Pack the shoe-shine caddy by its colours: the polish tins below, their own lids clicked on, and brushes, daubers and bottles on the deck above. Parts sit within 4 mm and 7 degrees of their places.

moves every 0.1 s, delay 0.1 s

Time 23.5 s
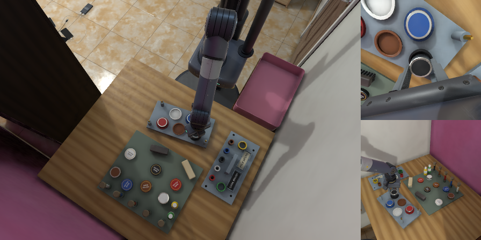C570 R522766330500600500590500544049e535647387

R500511502
R499511501
R499507500
R500503501
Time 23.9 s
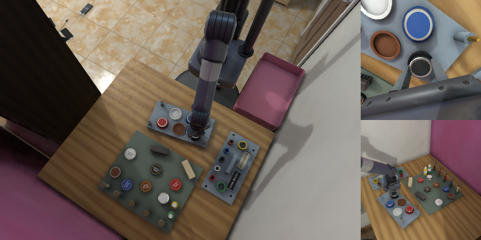C570 R522769330500600500590500544049e534649385

R500501501
hold
hold
R500499501
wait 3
R499500500500500500517
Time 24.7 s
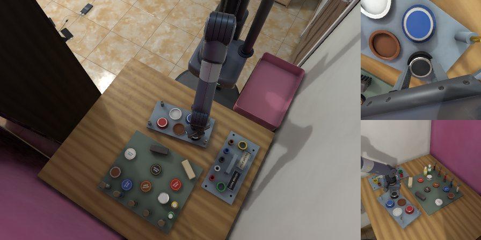C570 R522770330500600500590500544049e534649384

hold
R500499501
hold
R500495501
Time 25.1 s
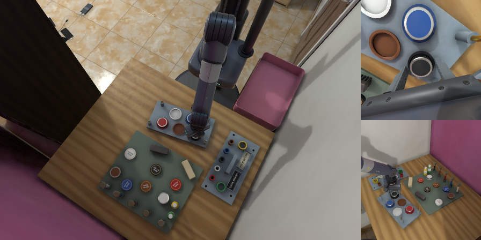C570 R522770330500600500590500544066e534649384

R500485501
R497474496499500500500
R491464484497500499500
R485462472496501498500
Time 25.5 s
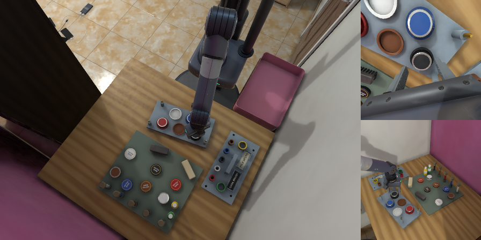C570 R521762328500600499590500544066e535646387

R482466464494502497500
R479475457492502496500
R477485453490502495500
R476492451489503495500
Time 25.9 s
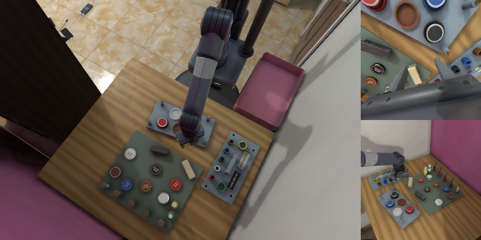C570 R511748308506599487591500542066e530649385

R475495449488503495500
R475497449487503495500
R475497449487503495500
R475498449487503495500
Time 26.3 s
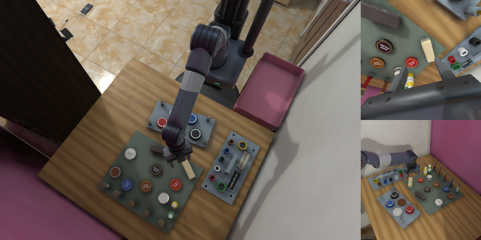C570 R501747288512595471593500538066e524657378

R475499449487503495500
R475500449488503496500
R476503451489503497500
R479506458490502497500
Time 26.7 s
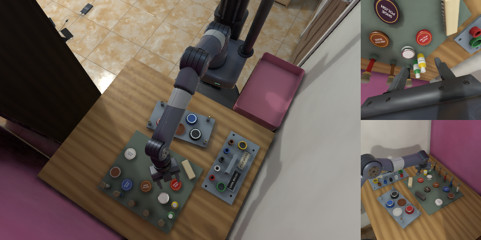C570 R490747266517588455594500534066e515673368

R484509468493501498500
R490509480496501499500
hold
R499500499
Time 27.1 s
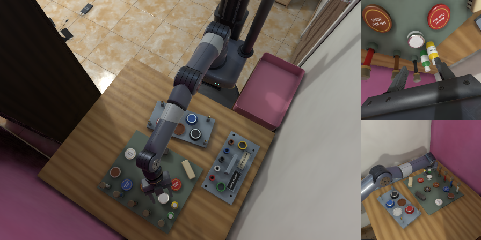C570 R484750253518583448594500533066e510693360

hold
hold
R500509501
R500518501
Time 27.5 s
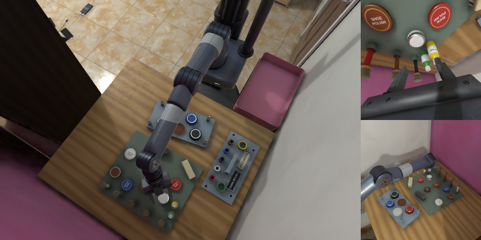C570 R484752253518583447595500533066e509694360

R501525502
R501528502
R501529501
R500526501
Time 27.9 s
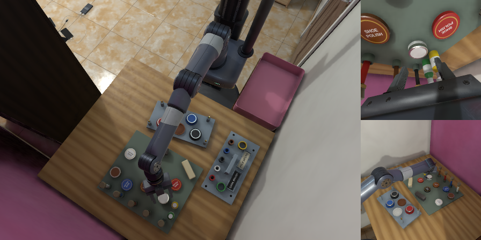C570 R484764253518583447595500533066e509698359

R500520501
R500513502
R500506501
hold
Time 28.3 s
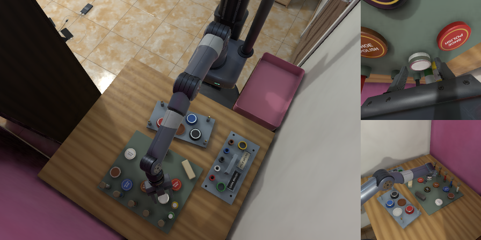C570 R484771253518583447595500533066e509701358

hold
hold
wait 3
R500498502
hold
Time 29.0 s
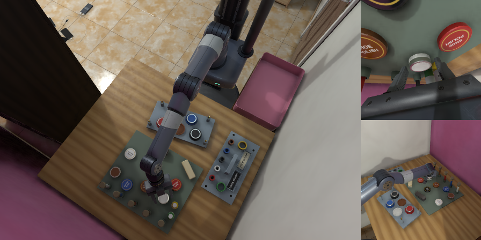C570 R484771253518583447595500533066e509701358

hold
hold
R501500501500500500460
R501500501500500500460
R500499501500500500460
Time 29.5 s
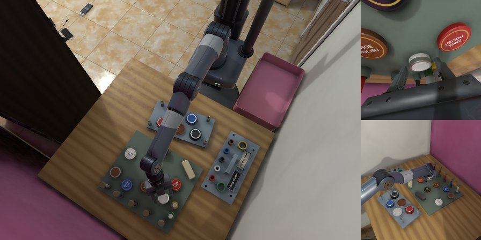C570 R484771253518583447595500533062e509701358

R500499501499500500460
R500499501499500500490
R500499501500500500490
R500493503500500500490
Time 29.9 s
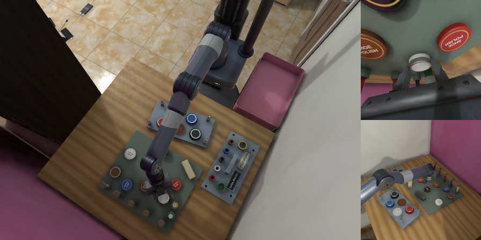C570 R485771253518583447595500533049e509700358

R500484505
R501475515500499500500
R503473530
R505474543500498500500
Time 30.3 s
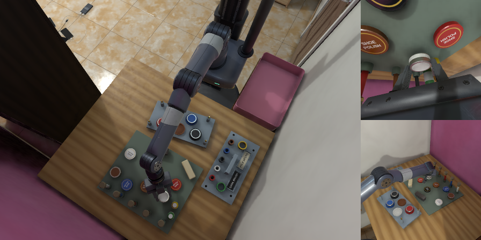C570 R485765256518583447594500533049e509693360

R506480549500497500500
R506485551501496500500
R506488552501496500500
R506490552501496499500
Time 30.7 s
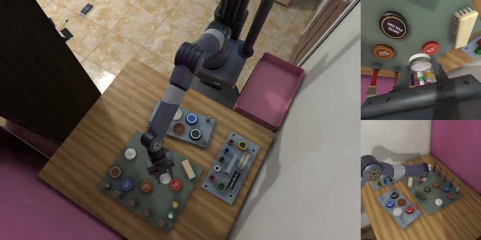C570 R488755279520583447593501537049e512665376

R506492553501495499500
R506495553501495500500
R506497554500495500500
R507499554500495500500
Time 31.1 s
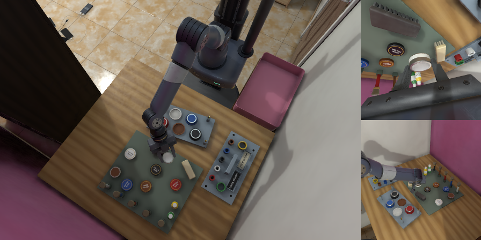C570 R490753299524583449590500543049e513655386

R507500553501495500500
R506500552501495500500
R506501553501496499500
R506502553501496499500
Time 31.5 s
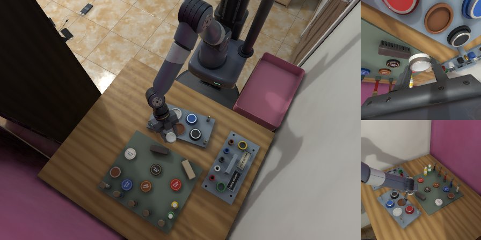C570 R493753322527583451587501549049e515646398

R506504553500496500500
R506510550500496500500
R505518546501497500500
R504521537501498500500
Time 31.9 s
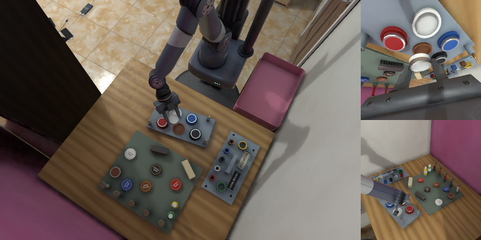C570 R496756347530582452584500554049e515641410

R503520525501498500500
R502515514
R501507506
hold
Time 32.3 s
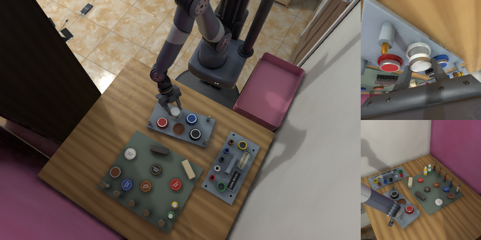C570 R498763357531583454583500556049e511642410

hold
hold
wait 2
R499500499
hold
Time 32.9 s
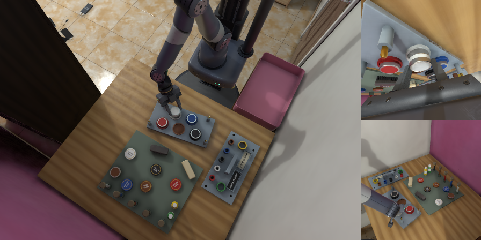C570 R498764357531583454583500556049e511642410

R500500500
hold
hold
R501505500499500500500
R502511499
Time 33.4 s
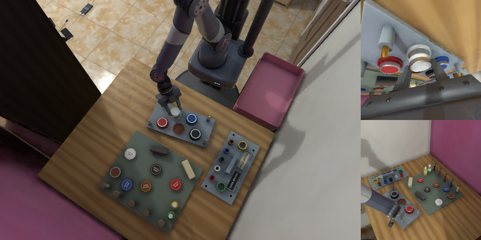C570 R498765356531583453583500556049e510643409

R501512500
R500508500
R500504501
hold
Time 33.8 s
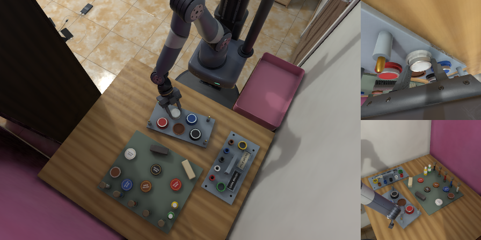C570 R498769356531582453583500556049e508645407

hold
R500500500
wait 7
R500500500500500500518
hold
hold
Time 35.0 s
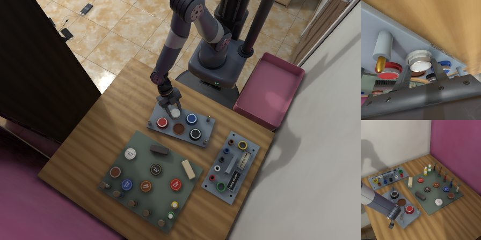C570 R498769356532582453583500556058e508645407

hold
R500497501
R500488501
R498479498500501500500
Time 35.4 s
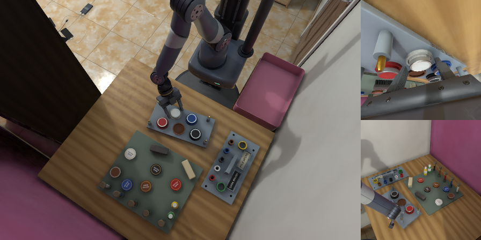C570 R498766356532582453583500556067e509644408

R488475487500503500500
R478474475500505500500
R471478468500508500500
R468483465499510500500
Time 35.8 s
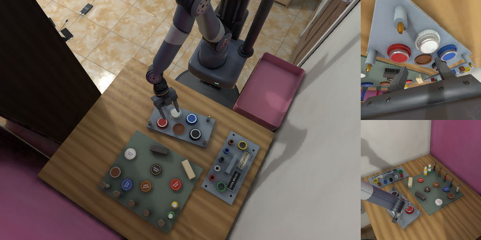C570 R491757349529583452586500551067e512641410

R465489463499511500500
R464494463500511500500
R464498462500512500500
R464501462499513500500
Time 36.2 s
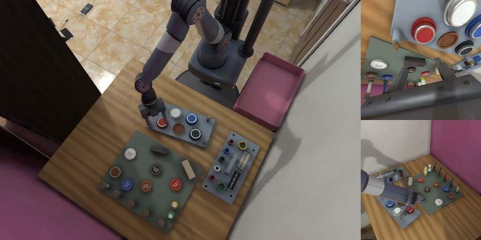C570 R476753333521583448593500536067e509645405

R464502462499514500500
R465503463500514501500
R465503463500513501500
R464504463499513500500
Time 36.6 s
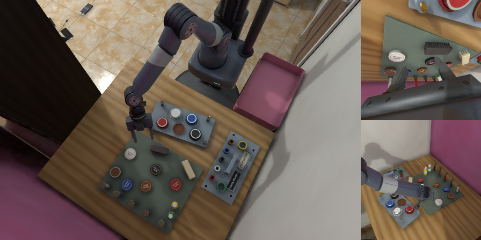C570 R460754316509583445599500516067e502654396

R464504463499513500500
R464505463500513501500
R464506463500513501500
R466507464499512501500
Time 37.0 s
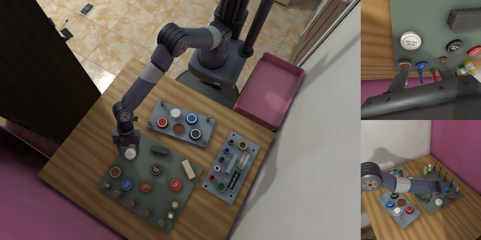C570 R441757297497583444600500495067e495670384

R467509466499510500500
R470510469499508500500
R478511477500506501500
R486510486
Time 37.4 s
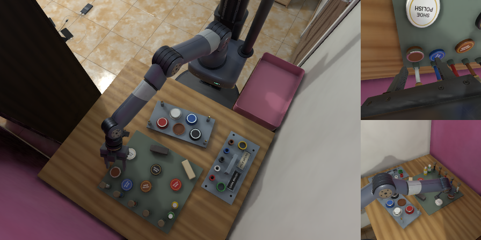C570 R429761285491583445599500483067e490685377

R494506494499501500500
R498502499499501500500
hold
hold
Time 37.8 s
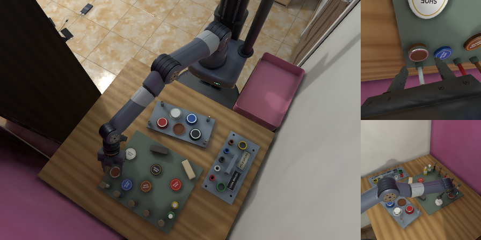C570 R426763282489583445598500480067e488694374

hold
hold
R501498501
hold
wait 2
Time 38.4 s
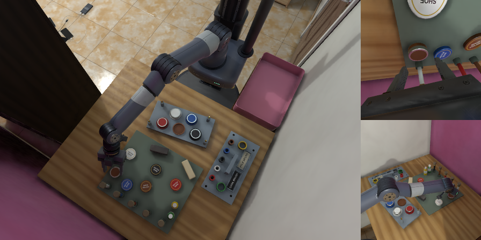C570 R427763282489583445598500480067e488693375

R500508501
R500517500
R500518500
R501514501
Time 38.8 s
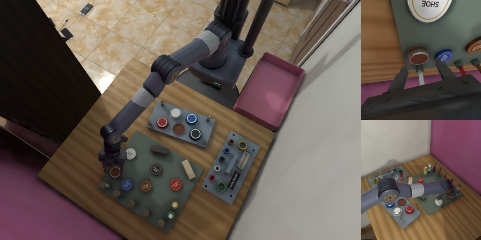C570 R427768282489583445598500480067e487696374

R501508501
R500502501
hold
hold
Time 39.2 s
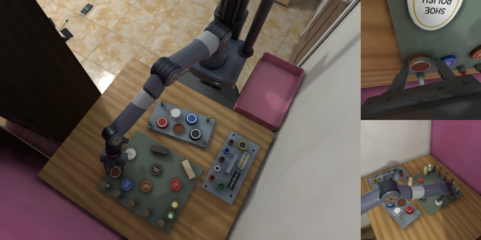C570 R427771282489583445598500481067e487698374

R500499501500500500460
R501499501500500500460
R501499501500500500460
R500499500500500500460
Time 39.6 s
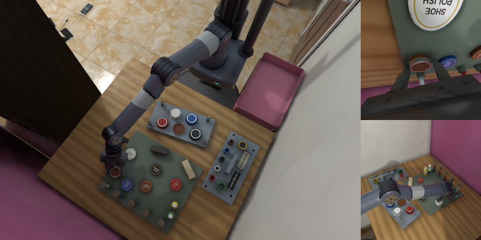C570 R427771282489583445598500481050e487697374

R500499501500500500490
R501499501500500500490
R502493502500500500490
R504484503500499500500
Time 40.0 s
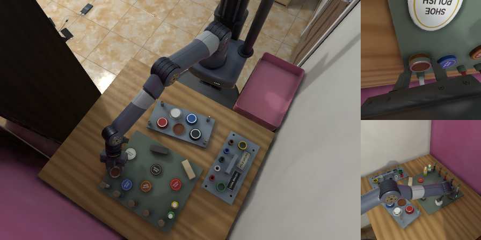C570 R427771282489583445598500481049e487698374

R512477509500498500500
R524475518500497500500
R534475525500496500500
R538479529500495500500
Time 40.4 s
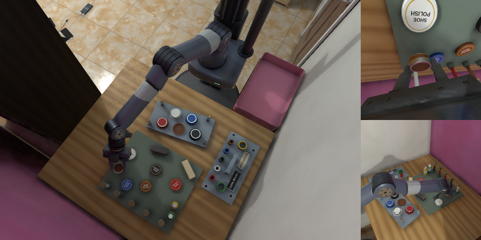C570 R434761287491583444599500484049e491684377

R540483530500494500500
R541486531501493500500
R541490531501493500500
R542494531501493499500
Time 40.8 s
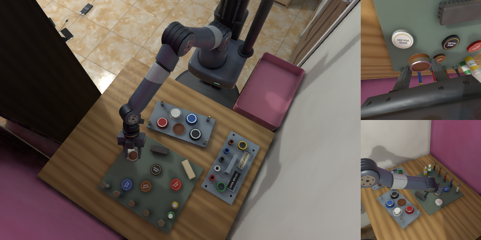C570 R452755300496583444600501493049e500663386

R542496531501492499500
R542498532500492500500
R542500532500493500500
R542502531500493499500
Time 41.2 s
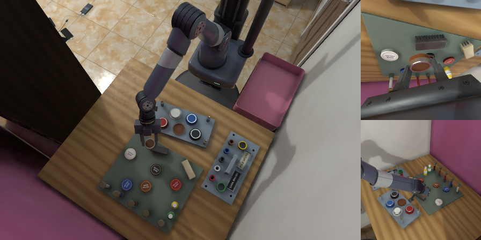C570 R473753315502583444600501505049e511649396

R542505531501493499500
R541509531501493500500
R540513530500493500500
R537516528500495500500
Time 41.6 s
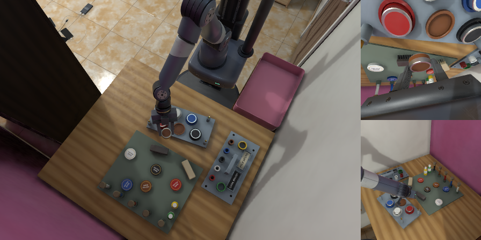C570 R489757327508583444599500515049e517644401

R530516523501496500500
R522516517
R512511510
R504505505500499500500
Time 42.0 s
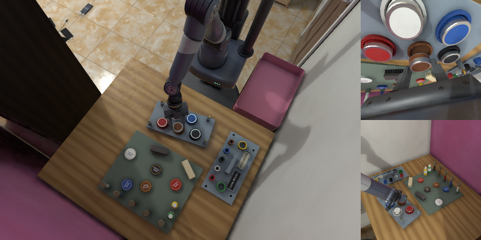C570 R501764336510583445598500519049e520642401

hold
hold
hold
hold
R501505500499500499500
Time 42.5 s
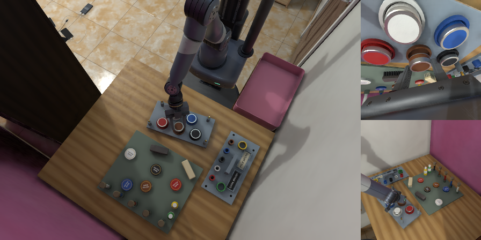C570 R502764336511583445598500520049e519642401

R501510500
R500511500
R500508501
R500504501
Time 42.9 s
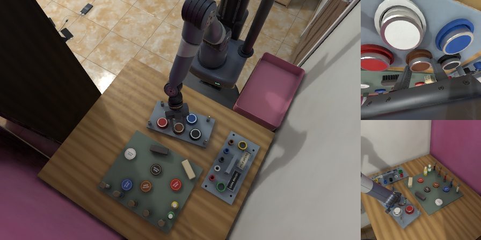C570 R502769336512582445598500520049e517645398

hold
hold
R501501500500500500524
hold
hold
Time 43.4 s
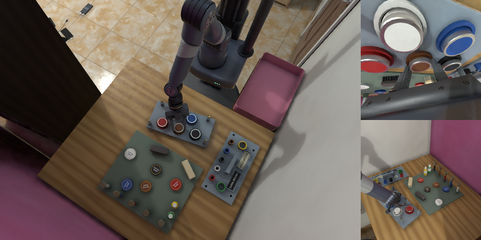C570 R502769336512582444598500520049e517645398

R500499501
hold
hold
R499493499
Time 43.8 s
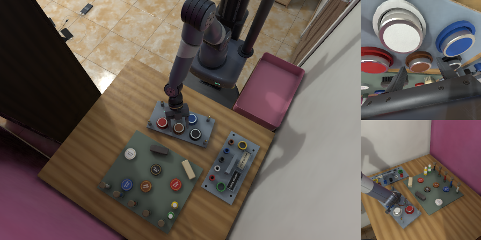C570 R502769336512582445598500520073e517645398

R498483498
R494476489501500500500
R487475475504499501500
R481480463507497502500
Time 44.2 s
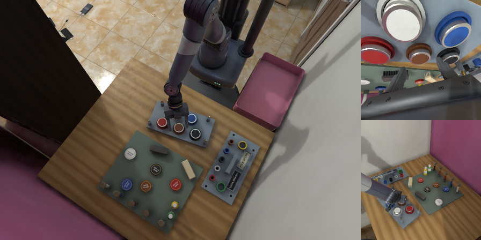C570 R501763334512583445598499520073e519643401

R478489458510497503500
R476495456511497503500
R476499457512496503500
R476502457512496503500
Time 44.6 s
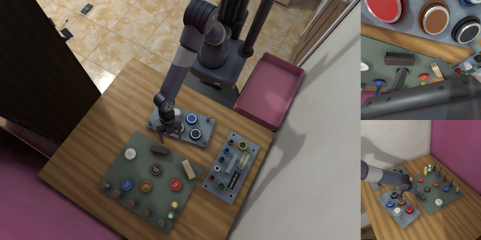C570 R490757314511591461597500525073e516651389

R476504456511497504500
R476507457510497504500
R478513459508497503500
R482517467506498503500
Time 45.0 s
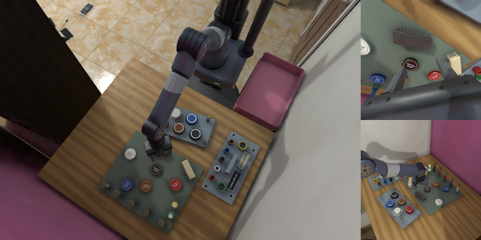C570 R479760295508597478595499530073e510670372

R488517478504498502500
R493511488
R497505495
hold
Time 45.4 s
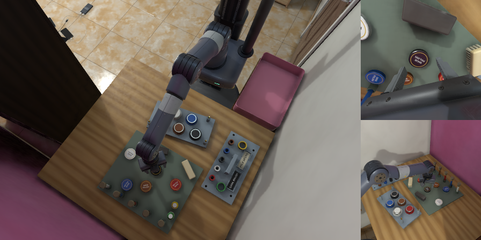C570 R474767286506599484595499533073e508681366

hold
hold
R500506501
R500514501
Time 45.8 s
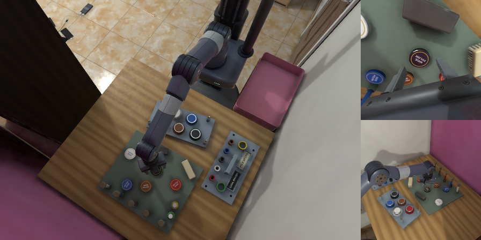C570 R474768286506598483595500533073e508682366

R500516501
R500512501
R500507501
hold
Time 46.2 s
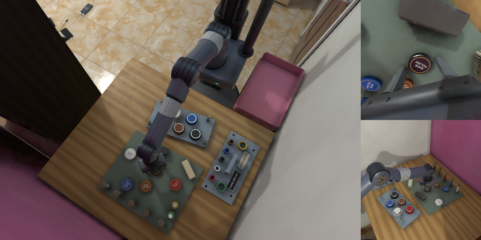C570 R474774286506598483595500533073e507685365

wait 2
R500499501500500500460
R500499501500500500460
R500499501500500500460
R500499501500500500460
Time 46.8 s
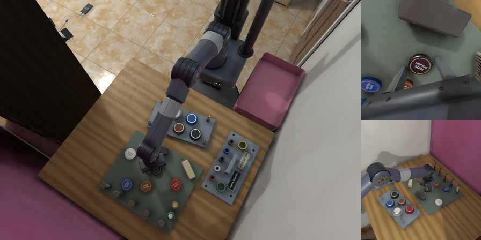C570 R474774286506598483595500533059e507685365

R500499501500500500460
R500499501500500500490
R501494502500500500490
R503485503500500500490
